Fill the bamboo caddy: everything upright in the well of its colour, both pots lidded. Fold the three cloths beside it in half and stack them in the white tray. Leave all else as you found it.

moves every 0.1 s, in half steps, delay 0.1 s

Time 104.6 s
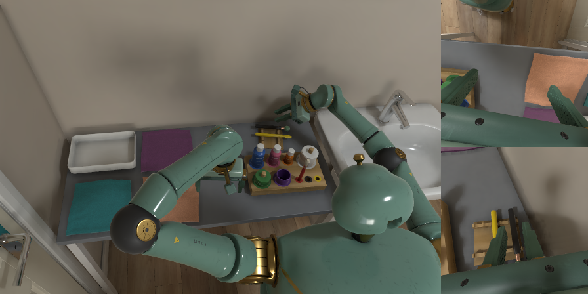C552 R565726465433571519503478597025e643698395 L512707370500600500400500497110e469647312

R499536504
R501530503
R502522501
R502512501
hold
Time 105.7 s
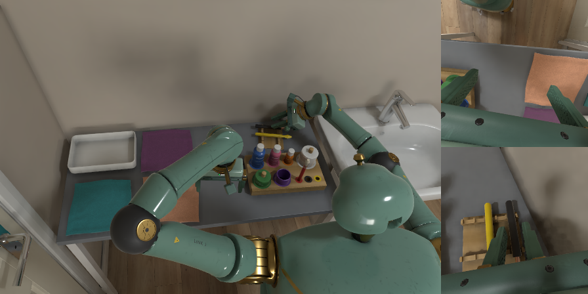C552 R564737466433571519503477597025e640704394 L512707370500600500400500497110e469647312

R496516499
R500518500
R500518500
R501514498
R501508498
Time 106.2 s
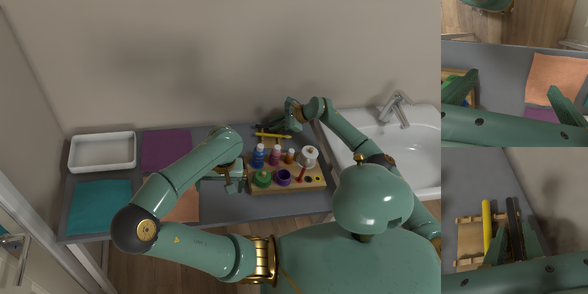C552 R563742466433571519503477597025e638706394 L512707370500600500400500497110e469647312

hold
hold
hold
R498498499500500500494
hold
R501498498
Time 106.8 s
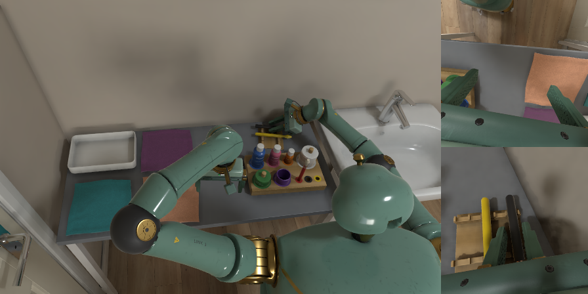C552 R563743466433571519503477597023e638706394 L512707370500600500400500497110e469647312

hold
R501498498500500500490
hold
R500498500
hold
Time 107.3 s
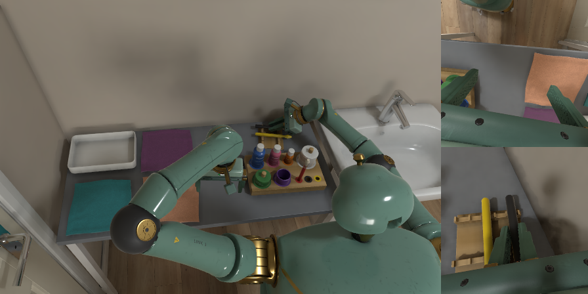C552 R563743466433571519503477597014e638706394 L512707370500600500400500497110e469647312

hold
hold
R501488498
R501476496
R502460494
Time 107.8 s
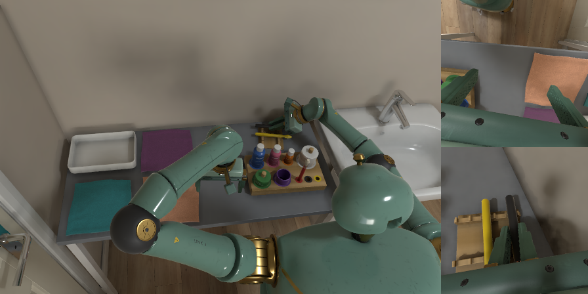C552 R563742466433571519503477597014e638706394 L512707370500600500400500497110e469647312

R502450494
R502436494
R503428493
R507428488503496499500
R515436484508492497500
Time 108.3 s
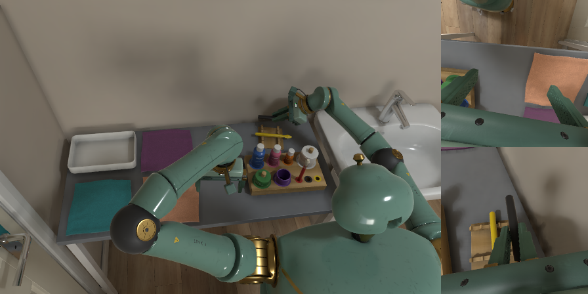C552 R564726465433571519503477597014e641699395 L512707370500600500400500497110e469647312

R525450480516484493500
R534462475521478491500
R539468472523474490500e556496501
R541470473524474488500
R539472472524474488500
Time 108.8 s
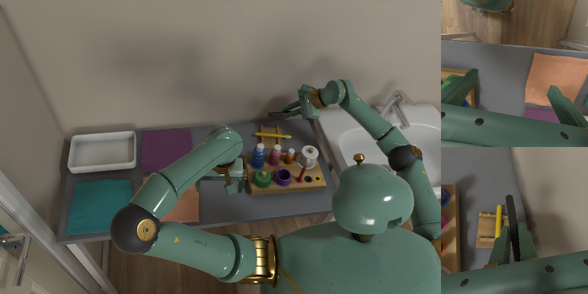C552 R572715459435573520484461591014e653694395 L512707370500600500400500497110e469647312

R540474471524472488500
R540472471523472490500
R541470473523474490500
R541470473524474488500
R540472471524474488500
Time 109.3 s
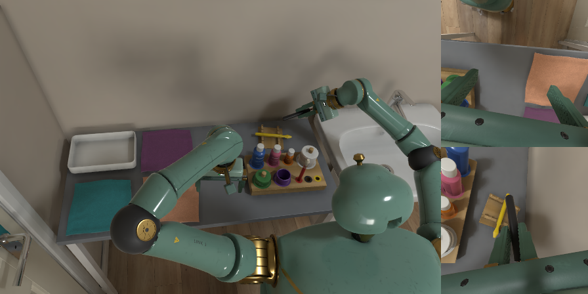C552 R581708453437574522462446575014e667691394 L512707370500600500400500497110e469647312

R539472472524474488500
R541472473523474490500
R539472472523474490500
R537472472526474489500
R531478471524474488500
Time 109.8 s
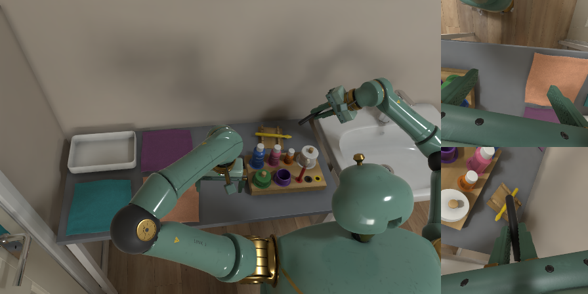C552 R593700445439575525439435546014e679686390 L512707370500600500400500497110e469647312

R525484469524474488500
R518494466523474490500
R510502465523474490500
R505506465524474488500
R504506463524474488500
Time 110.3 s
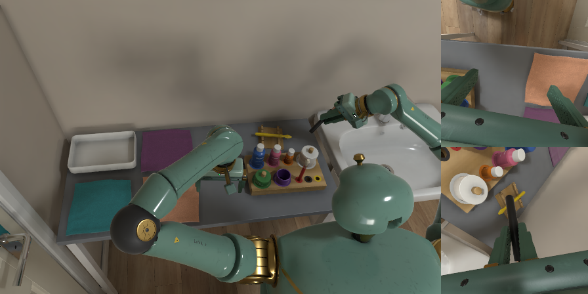C552 R598698436440575529425435514014e688685385 L512707370500600500400500497110e469647312

R504506463523474490500
R504508463523474490500
R504508463526474489500
R502506462526474489500
R501506464523474490500
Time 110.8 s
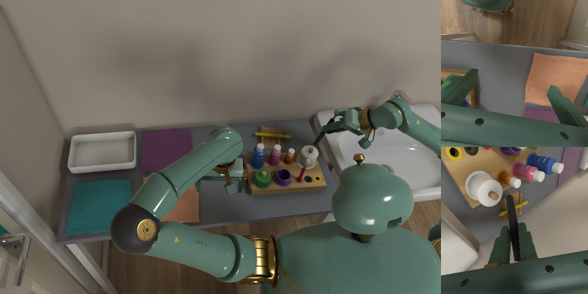C552 R599700428441574532420443484014e694685382 L512707370500600500400500497110e469647312

R502506462523474490500
R504506463523474490500
R504506463524476488500
R504508463524476488500
R502506462526474489500
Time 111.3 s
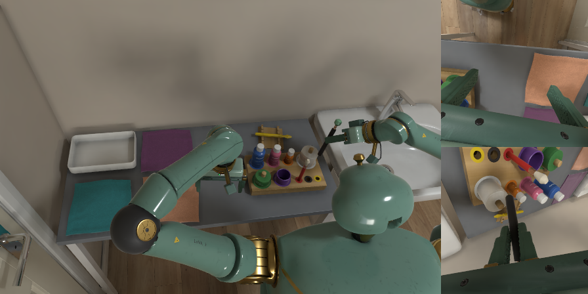C552 R600703417441572535422460451014e699686378 L512707370500600500400500497110e469647312

R503506465525474491500
R503506465523474490500
R501508464523474490500
R499512465523476490500
R493520474521478491500
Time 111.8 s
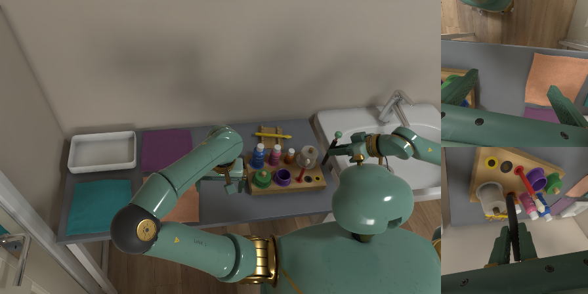C552 R601705408439569537434481427014e703686374 L512707370500600500400500497110e469647312

R486528481519480490500
R478536489516482491500
R474540494516484493500
R480534496512488496500
R484528498507492499500
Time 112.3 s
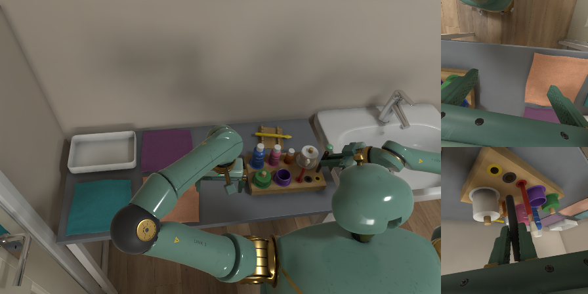C552 R596714405437568538447499415014e702689376 L512707370500600500400500497110e469647312

R487524499
R487524501
R488522502
R491518501
R494510498
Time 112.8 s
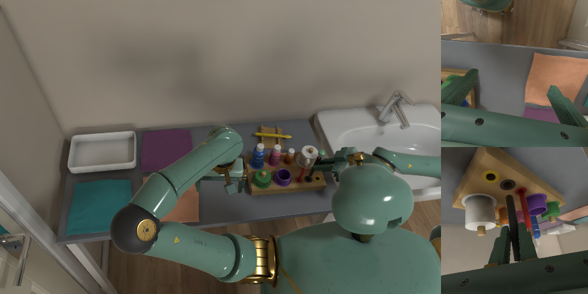C552 R592720405437567538449501414014e699692378 L512707370500600500400500497110e469647312

hold
hold
hold
R502506501
R502516501
R503520499
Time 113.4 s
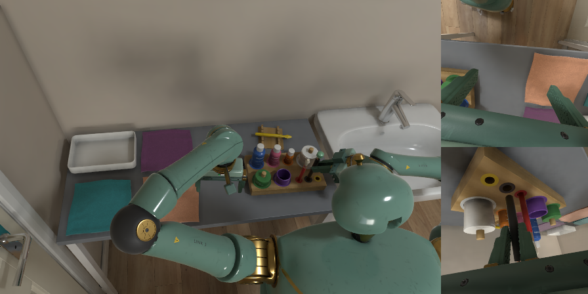C552 R592723405437568538449501414014e699693379 L512707370500600500400500497110e469647312

R503518499
R501518498
R501518498501500498500
R500518500
R500518500
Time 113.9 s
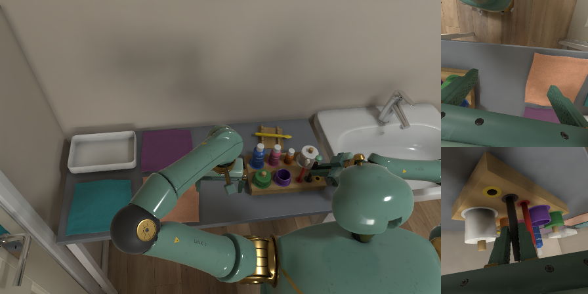C552 R592727405437568538449501414014e699697379 L512707370500600500400500497110e469647312

R501516498
R501514498
hold
R500502500
hold
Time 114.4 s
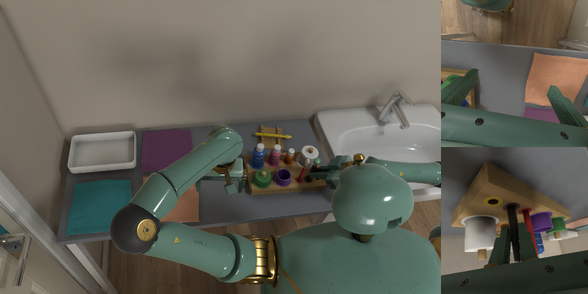C552 R592732405437568538449502414014e699699379 L512707370500600500400500497110e469647312

hold
R499498497500500500511
hold
hold
R500500500
hold
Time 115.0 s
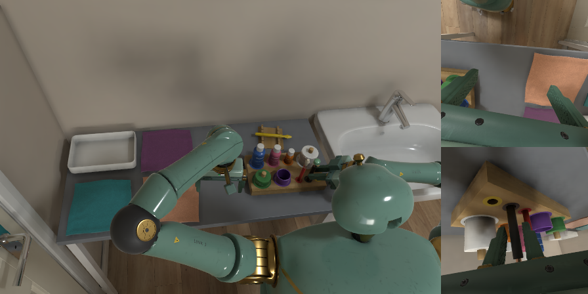C552 R592731405437568538449501414025e699699379 L512707370500600500400500497110e469647312

hold
hold
hold
R509492495
R514484491
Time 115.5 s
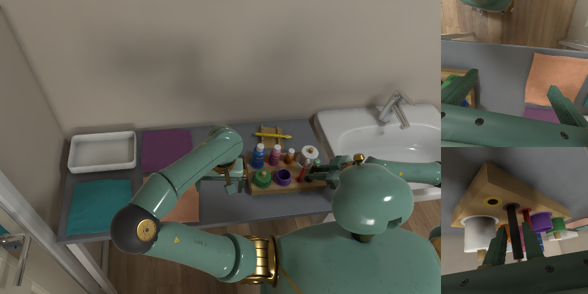C552 R592732405437568538449501414025e699699379 L512707370500600500400500497110e469647312

R521474485
R526470484
R527468487
R527468491499500502500
R527466496495506502500
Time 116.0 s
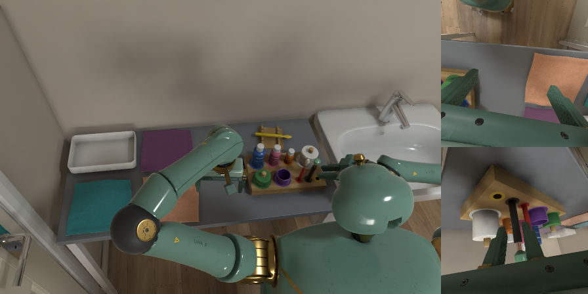C552 R599724402437568538449501414025e704695374 L512707370500600500400500497110e469647312

R528462505488512504500
R530458516481518505500
R532452528476522506500
R534448533475526507500
R532450534475526507500
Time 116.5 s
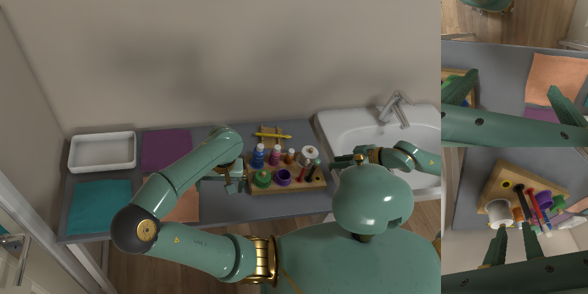C552 R607713406440571537437486423025e709690369 L512707370500600500400500497110e469647312

R523460533474526507500
R512470530473526509500
R499482530475526509500
R491492529475526507500
R485498526475526507500
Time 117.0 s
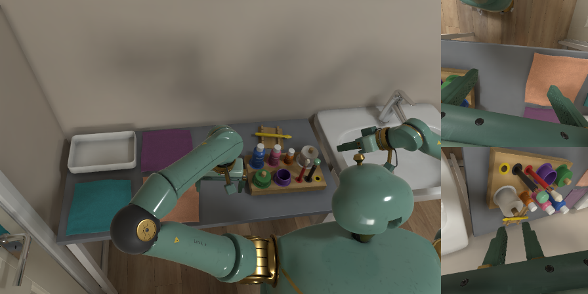C552 R610705414442575533423464447025e707687370 L512707370500600500400500497110e469647312

R483498527475526507500
R484498528474526507500
R485498526475526507500
R483498526475526507500
R483496526475524509500
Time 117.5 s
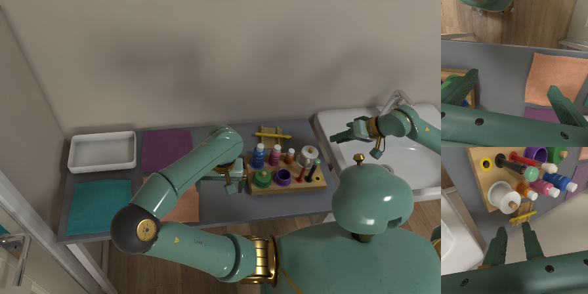C552 R606705421444578528417451474025e700685377 L512707370500600500400500497110e469647312

R484496528475524509500
R484498528475526507500
R483498526475526507500
R483496526475526507500
R483496526475526507500
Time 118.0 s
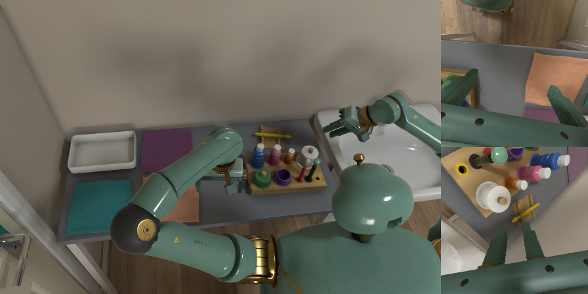C552 R602704429444580522419442510025e692685382 L512707370500600500400500497110e469647312

R483498526475526509500
R483498526475526509500
R483498527475526507500
R479502526475526507500
R474508522475526507500
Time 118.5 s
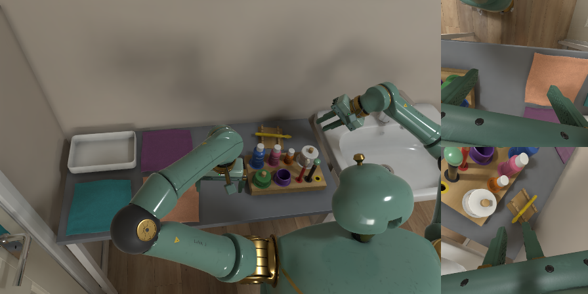C552 R597704436443581515430442542025e684685387 L512707370500600500400500497110e469647312

R471514519475526507500
R467518517475526509500
R465520518475526509500
R465522518475526507503
R465522516475526507500
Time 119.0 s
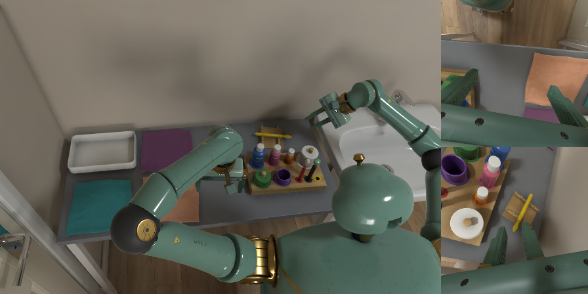C552 R588709442440579509448452570026e675687391 L512707370500600500400500497110e469647312

R465522516475526507500
R465522518475526509500
R463522517477526510500
R464522516475526507500
R465522516475526507500
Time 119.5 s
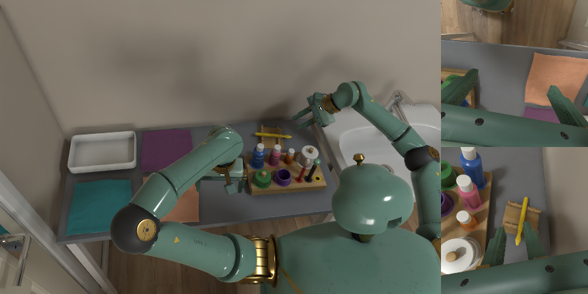C552 R578715447436577505470469590028e665692394 L512707370500600500400500497110e469647312

R465520518475526507500
R465522518475526509500
R465520518477526510500
R467520517477524508500
R471524514481520505500
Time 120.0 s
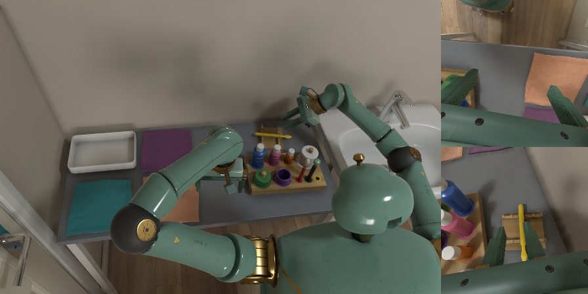C552 R569721452431573503494490599028e654696395 L512707370500600500400500497110e469647312

R478528513485516505500
R486530509492510503500
R491534507
R491538507
R493542506
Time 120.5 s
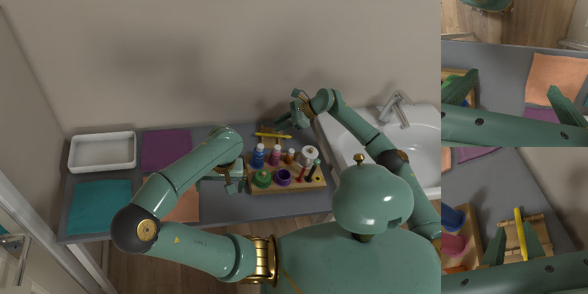C552 R564729455429571503504500600028e646700395 L512707370500600500400500497110e469647312

R496540505
R497536503
R497532501
R500526500
R501522498
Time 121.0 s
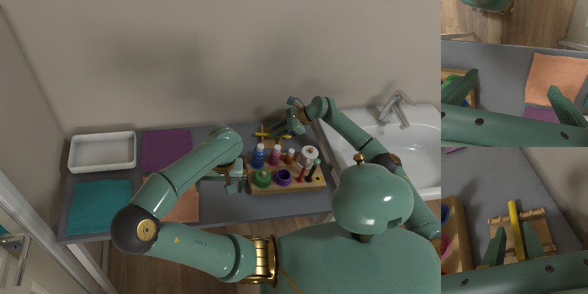C552 R563740456429571503504500600028e643705395 L512707370500600500400500497110e469647312

R501520498
R500512500
hold
hold
R501498498
hold
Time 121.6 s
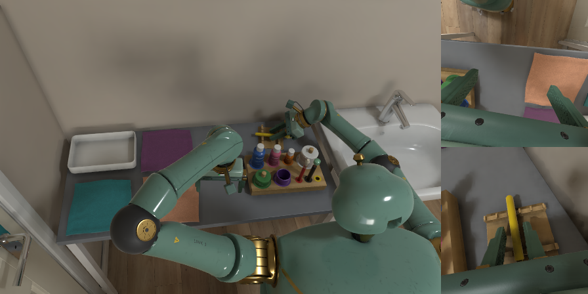C552 R563743456429571503504500600028e643707394 L512707370500600500400500497110e469647312

R501498498500500500490
hold
hold
hold
R500500500500500500491
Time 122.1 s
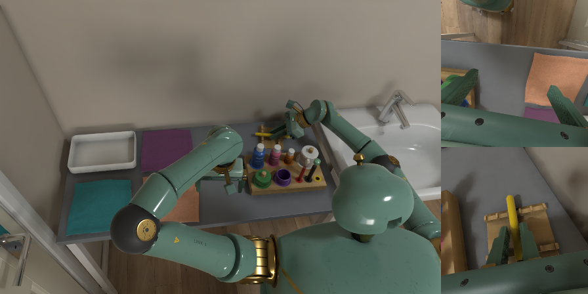C552 R563743456430571503504500600018e643707394 L512707370500600500400500497110e469647312

hold
hold
hold
R501488498500500500496
R501476496
R501460496
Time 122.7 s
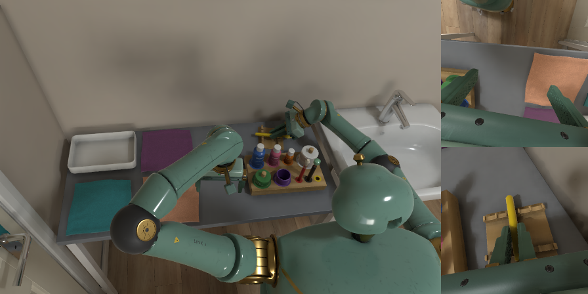C552 R563743456430571503504500600012e643707394 L512707370500600500400500497110e469647312

R500448494
R502436494
R503428493
R508430490503496499500
R516438487508492497500
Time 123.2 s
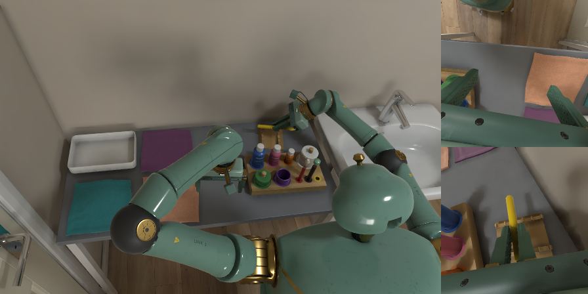C552 R563728455430571503504500600012e645700395 L512707370500600500400500497110e469647312

R527452485515484495500
R536464484522476494500
R541470484525474493500
R542472482525474493500
R542472480525472493500
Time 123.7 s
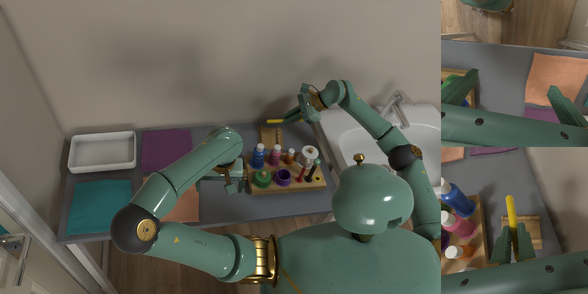C552 R570717451432573503490487599012e654693395 L512707370500600500400500497110e469647312

R542472480525472491500
R542474482525474491500
R542474482525474491500
R542472482523474492500
R542472482523474492500
